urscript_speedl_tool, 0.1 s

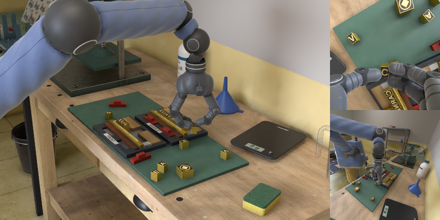R 94 654 1321, 0 100 -1, -100 0 -5, 11, tips 0 -18 159, 15 16 160, -15 16 161. Base. Camera 1626, 0 42 91, 100 -1 0

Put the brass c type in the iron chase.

speedl(in_tool([0.013, 0.201, 0.004, 0.00, 0.11, 1.39]), a=5)
rq_move(255)
set_thumb([0.000, 0.000, 0.000])
set_index([0.000, 0.000, 0.000])
set_middle([0.000, 0.000, 0.000])
set_base([0.000, 0.000, 0.00])
